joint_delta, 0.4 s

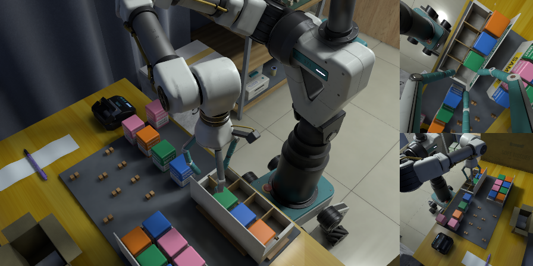R joints 131 21 -104 108 -66 79 -108, 435 46 139, -1 1 -100, 99 17 0, 62, tips 0 -37 199, 33 18 199, -33 19 199. Torso joints 186. Base. Camera 708 423 822, -35 -56 -75, -84 54 -1

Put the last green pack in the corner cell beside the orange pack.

R504685468560461542390499t500500500i500500500m500499500 B500500500
